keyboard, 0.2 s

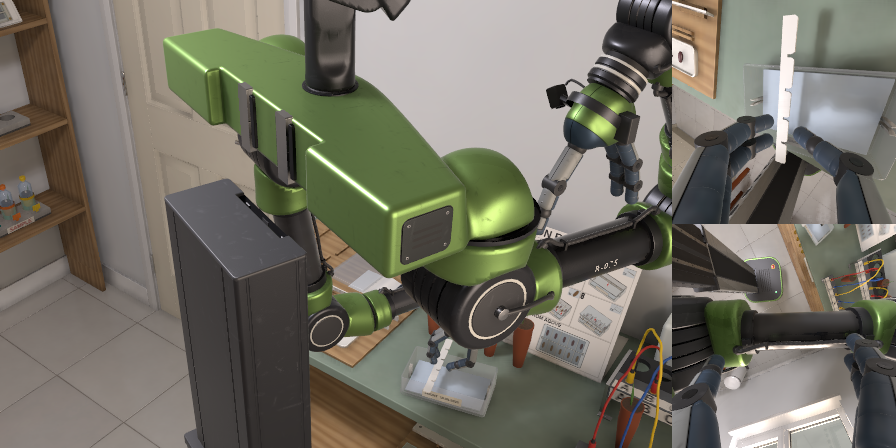R 296 483 802, 0 100 0, 85 0 53, 126, tips 0 -75 146, 12 74 147, -12 74 147. L 238 1186 1301, -36 92 16, 84 39 -38, 21, tips 0 19 146, 12 -19 147, -12 -19 146. Base. Camera 2128, 0 54 84, 100 0 0

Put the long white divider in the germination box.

R> d1 w1 L> d16 f2 w5 i6 q1 j13 x3 thumb 0 1 1 index 0 1 0 middle 0 2 0
